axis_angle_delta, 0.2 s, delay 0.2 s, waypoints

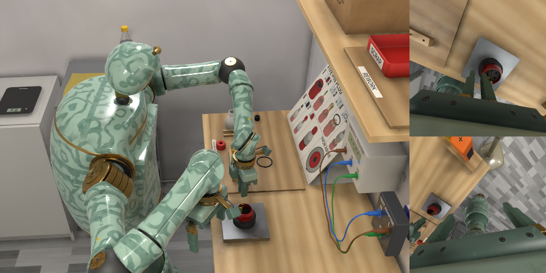R 334 -335 312, 0 0 -100, -50 -87 0, 110. L 428 1 114, 0 -1 -100, 35 -94 0, 14. Base. Camera 386 -1090 1216, -6 78 -63, 100 6 -2

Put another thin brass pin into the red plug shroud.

right position: 0.1 0.1 0.0; rotation: -0.09 0.10 0.99 0.2
left position: -1.0 8.4 0.5; rotation: 0.01 0.00 -1.00 14.4; gripper: 1.8
base: 0.0 0.0 0.0
